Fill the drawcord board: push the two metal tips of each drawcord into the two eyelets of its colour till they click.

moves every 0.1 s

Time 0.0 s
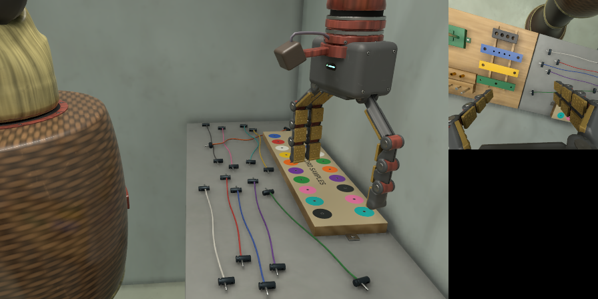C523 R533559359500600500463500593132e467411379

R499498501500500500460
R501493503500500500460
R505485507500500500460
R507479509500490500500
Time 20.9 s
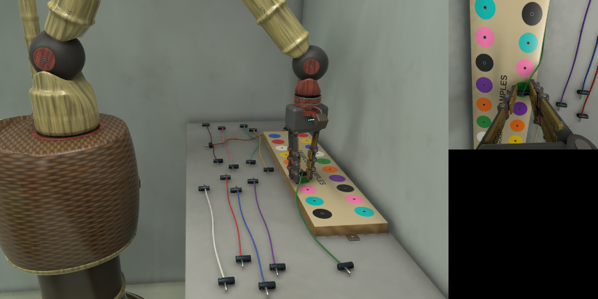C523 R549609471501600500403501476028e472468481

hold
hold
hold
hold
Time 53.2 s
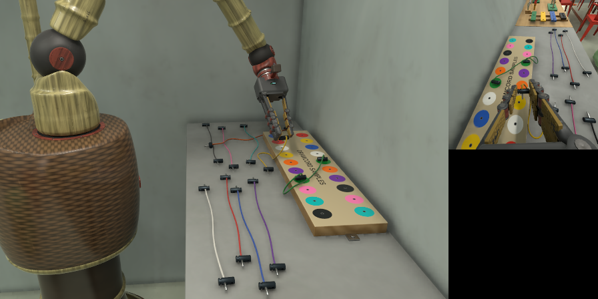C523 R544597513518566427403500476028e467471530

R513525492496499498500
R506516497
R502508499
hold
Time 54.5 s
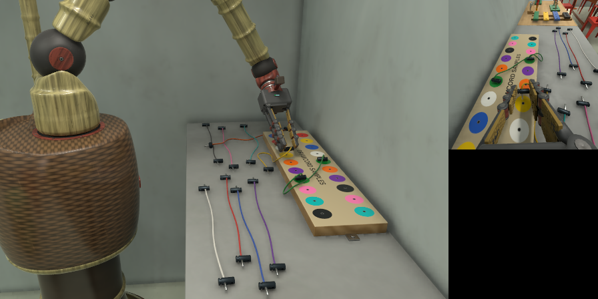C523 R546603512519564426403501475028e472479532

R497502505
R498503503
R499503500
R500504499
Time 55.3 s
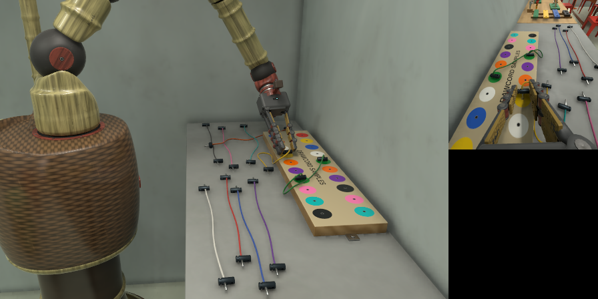C523 R546607514519564426403501475028e473481534

hold
R499500500503500501500
R499500502506500501500
R498500503510500502500
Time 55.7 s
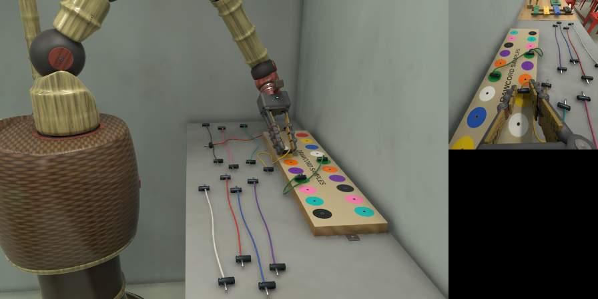C523 R546607514519568429403501475029e473480533

R498500505513500504500
R498500503517500505500
R498500502519500505500
R499499499522501506500
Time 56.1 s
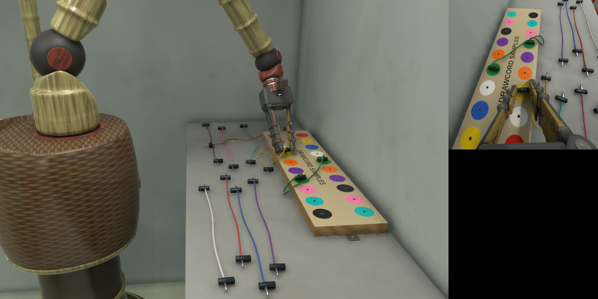C523 R545607516514583446403501475029e470473526

R500499498523500506500
R500499496524500506500
R500500497524500506500
R500501497524500506500
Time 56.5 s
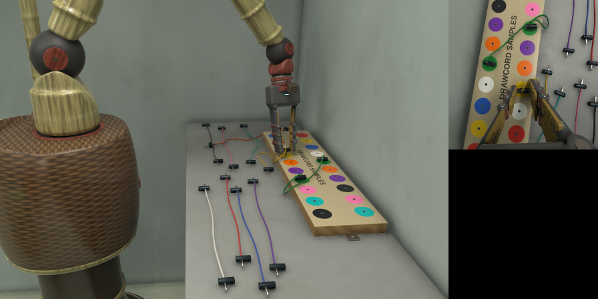C523 R545608515506597476403500476029e470466514

R500502497522500506490
R500502498517500504490
R499503499513500503490
R498503500507500502500
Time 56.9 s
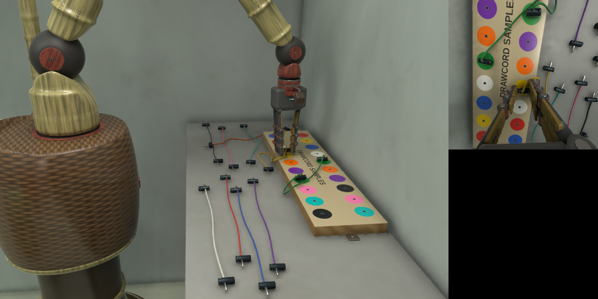C523 R546608514501600499403501476028e471465505

R498504500503500501500
R497505500
R497505499
hold
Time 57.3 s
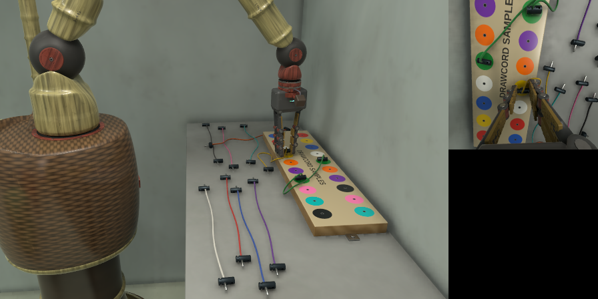C523 R546609514501600501403501476027e472465503

hold
R498502499500500501510
R499500499500500501507
hold
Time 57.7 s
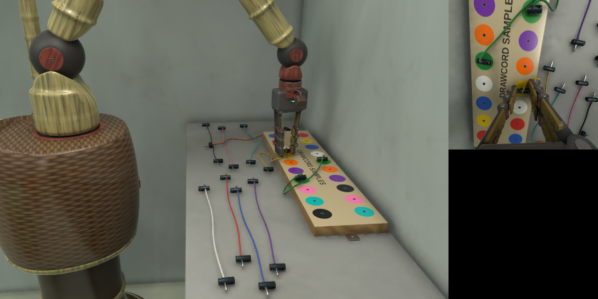C523 R546609514500600501403501476030e472465503

R499498498499500500500
R499489497
R501482495
R502483496
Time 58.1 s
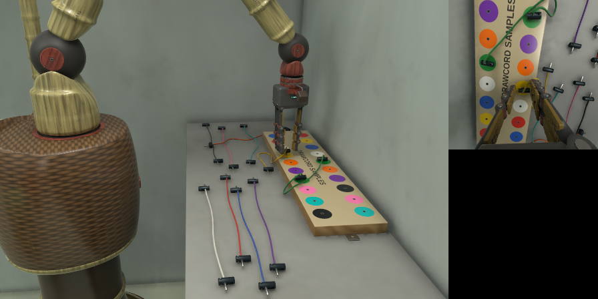C523 R546605512501600500403501476034e471463503

hold
hold
R500499500500500500479
hold
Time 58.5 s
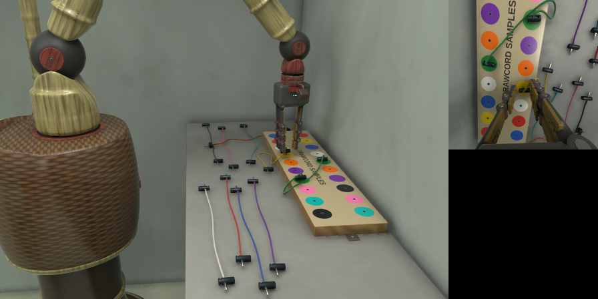C523 R547604512500600500403500476028e470463502

hold
hold
hold
hold
R499499500
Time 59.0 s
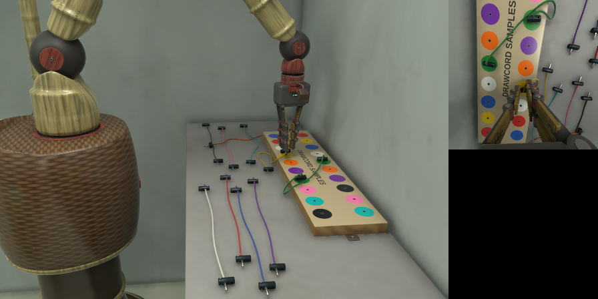C523 R547604512500600500403501476013e470463502

R498504500
R497509499
R496511499
R496512499
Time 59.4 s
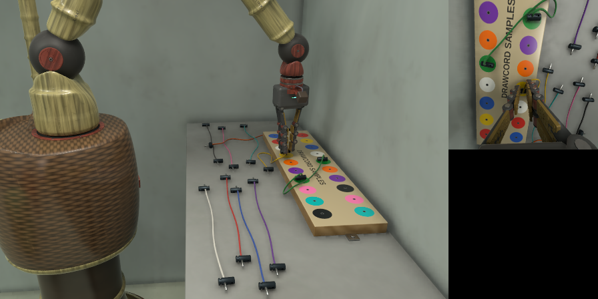C523 R546606512501600501403501476014e471464502

R494515499
R493518499
hold
hold
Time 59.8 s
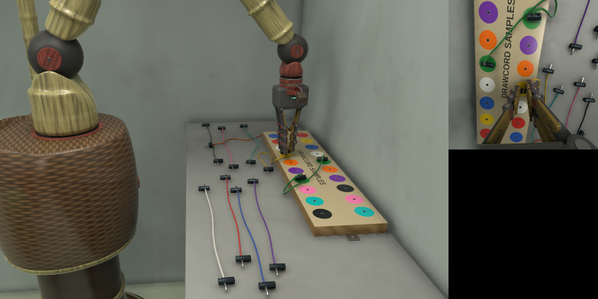C523 R546606512502600501403502476014e471464502

R492522499
R490525499
R490525499
hold
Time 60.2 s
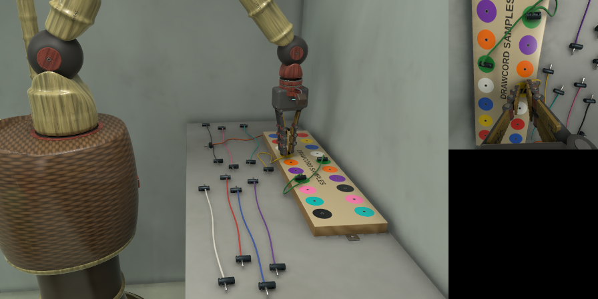C523 R546607512501600502403502476014e472465502

hold
R495511500
R499500501499500500525
R499488500499500500500
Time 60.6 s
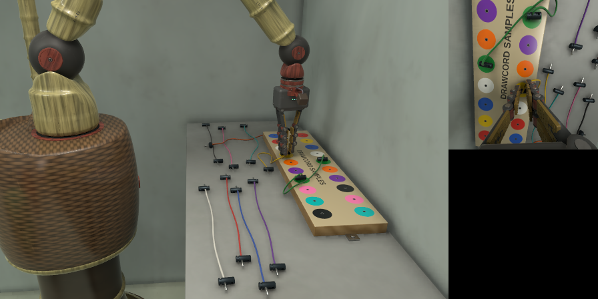C523 R546607512500600501403500476013e472465502

R498477499499503499500
R495471497500517499500
R492473496500533499500
R490481494500546500500
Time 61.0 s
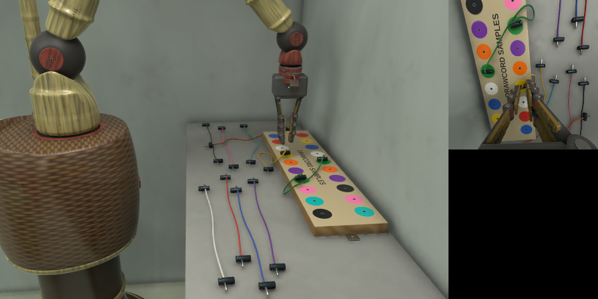C523 R544597511501600500400501505014e466459501

R490487494500551500500
R490492495500553501500
R489493495500553501500
R490494495500554500500
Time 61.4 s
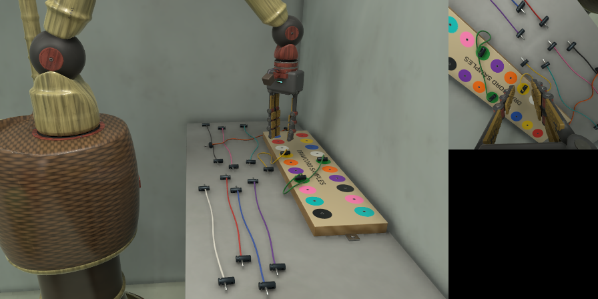C523 R541594509501600500429501571039e463456500

R489496495500554500500
R490498495500554500500
R491498496500553500500
R492499496500553500500
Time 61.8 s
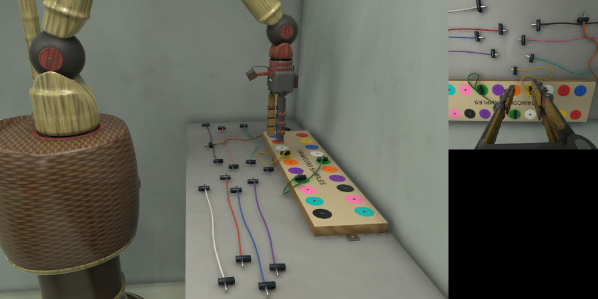C523 R537594507501600499496501600039e460454499

R492500496501553500500
R494500496501554500500
R494501495500554500500
R495503495500554500500
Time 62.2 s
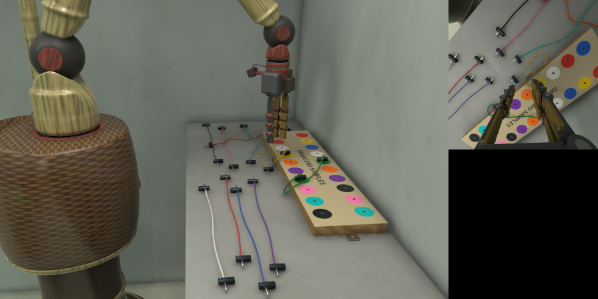C523 R535595506501600499565500576039e459453499

R495505495500553500500
R496506494500552500500
R496508494500549500500
R495510493500539500500
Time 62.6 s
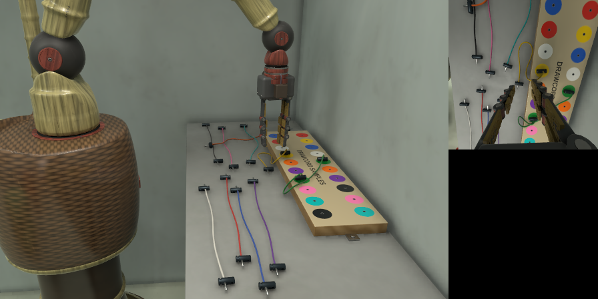C523 R534598503500600499599500516039e460454498

R493511492500526500500
R493510492500513500500
R493509493
R496505496
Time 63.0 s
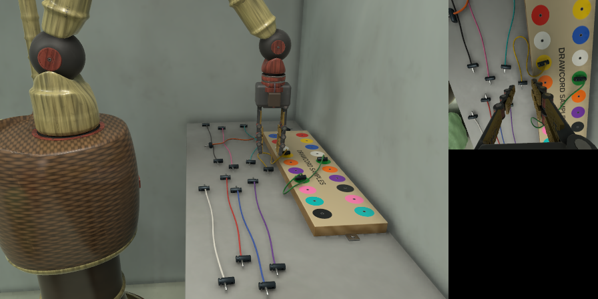C523 R531603500500600500600500499039e461456497

R498501498500500500500
Re505499500
R499498500
hold
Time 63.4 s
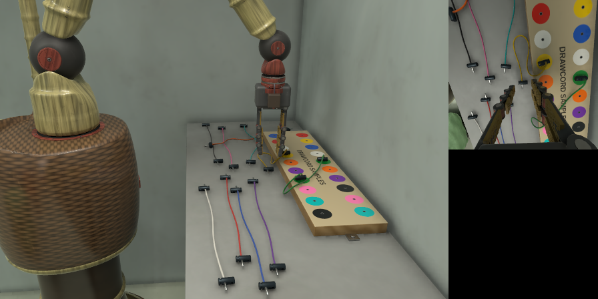C523 R531603500500600500600500499039e461456496

hold
hold
hold
R498499501
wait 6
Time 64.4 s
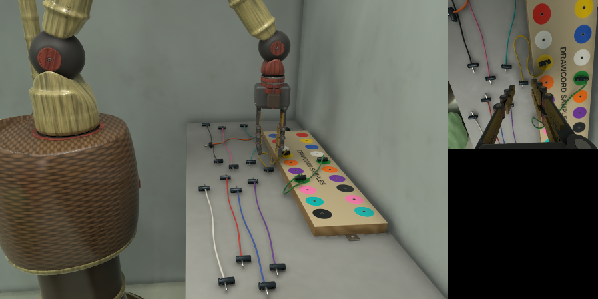C523 R531603500500600500600500499039e461456497

R497504507500493500500
R494509513500485500500
R492513518500480500500
R493513516500481499500
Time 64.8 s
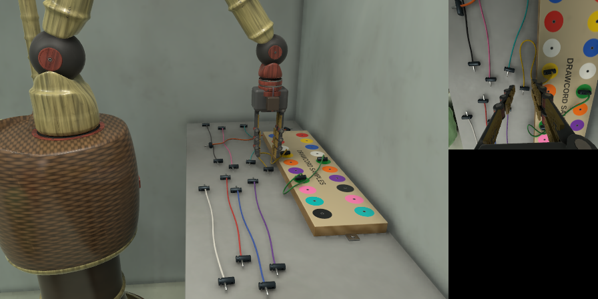C523 R530607505500600499599500515039e463457499

R494512511501488499500
R497511504501495500500
R499508500
R500507499500500500500
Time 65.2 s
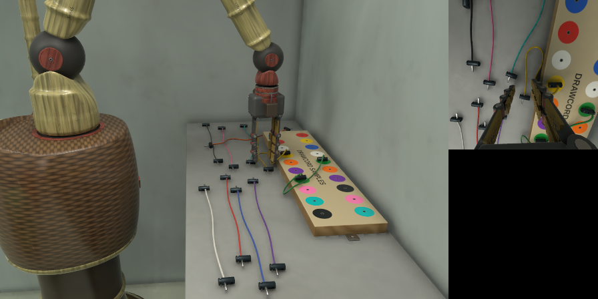C523 R529612508500600500596500526039e465460500

R499506499
R499506499
R500504496
R502502493
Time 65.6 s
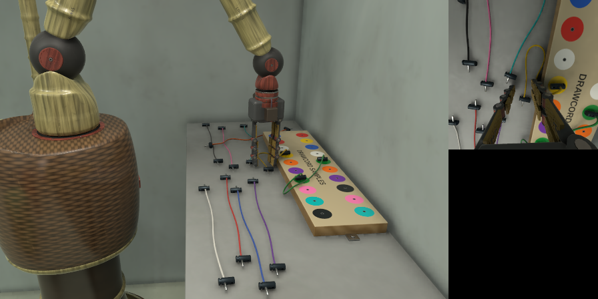C523 R529614507500600500597500526039e466461500

R503499491
R504499490
R503498490
R503498491
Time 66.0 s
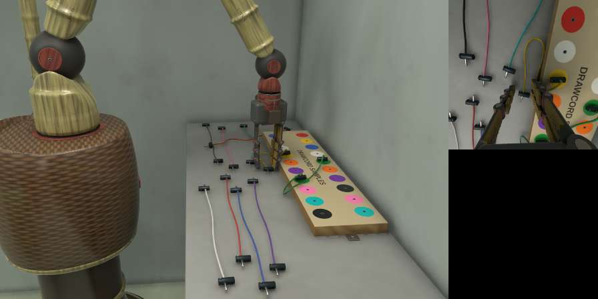C523 R530615503500600500597500526039e467462498

R502498494
hold
hold
hold
R499499500500500500487
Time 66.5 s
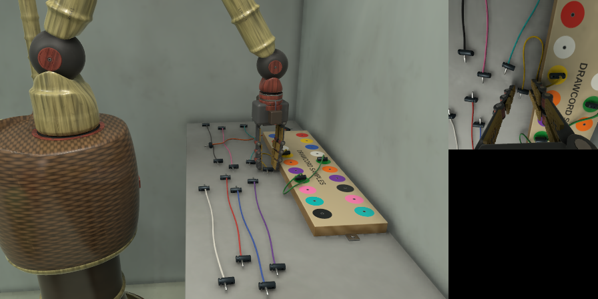C523 R531615502500600500597500526038e467462497

hold
hold
hold
hold
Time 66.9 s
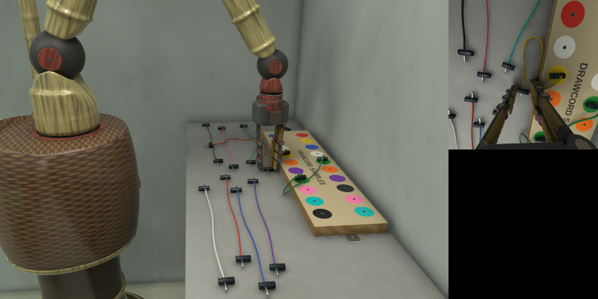C523 R531615502500600500597500526030e468462497

hold
R499498500
R499498500500500500496
R499498499504500501500
